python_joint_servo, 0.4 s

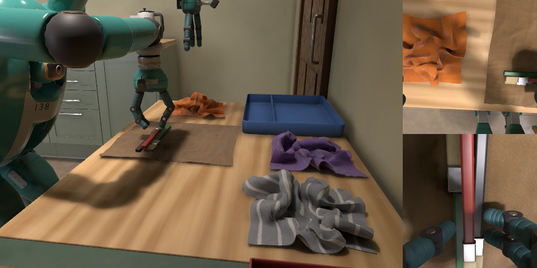R joints 108 41 -72 107 86 -90 -93, 440 -8 50, 0 1 -100, -100 -5 0, 28, tips 0 -23 146, 12 22 147, -12 22 147. L joints 159 -16 120 98 -113 -94 44, 510 201 242, 0 0 -100, 0 -100 0, 126, tips 0 75 145, 12 -74 147, -12 -74 147. Torso joints 368. Base. Camera 710 -861 318, -15 93 -32, 99 16 -1
right.servo_j([1.878, 0.723, -1.262, 1.874, 1.500, -1.569, -1.631])
right.gripper.move(0.028)
right.move_thumb(0.000, -0.023, 0.146)
right.move_index(0.012, 0.022, 0.147)
right.move_middle(-0.012, 0.022, 0.147)
left.servo_j([2.768, -0.277, 2.088, 1.711, -1.967, -1.632, 0.768])
left.gripper.move(0.126)
left.move_thumb(0.000, 0.075, 0.145)
left.move_index(0.012, -0.074, 0.147)
left.move_middle(-0.012, -0.074, 0.147)
torso.move(0.368)
base.move(0.000, 0.000, 0.000)

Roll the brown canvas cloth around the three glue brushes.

right.servo_j([1.901, 0.735, -1.240, 1.882, 1.533, -1.594, -1.630])
